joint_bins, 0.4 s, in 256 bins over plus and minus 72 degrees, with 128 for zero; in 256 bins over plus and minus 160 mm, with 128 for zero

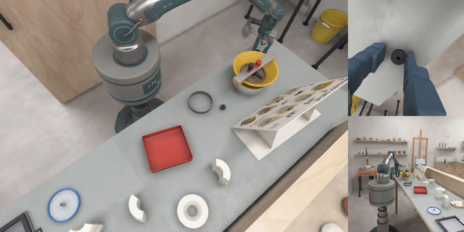R joints -46 62 66 0 52 -51, 515 507 14, 0 0 -100, -99 -12 0, 38. Torso joints 258. Base. Camera 640 -478 928, -26 36 -90, 82 58 0

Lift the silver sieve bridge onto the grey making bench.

128 124 130 128 130 128 109 128 128 128 128
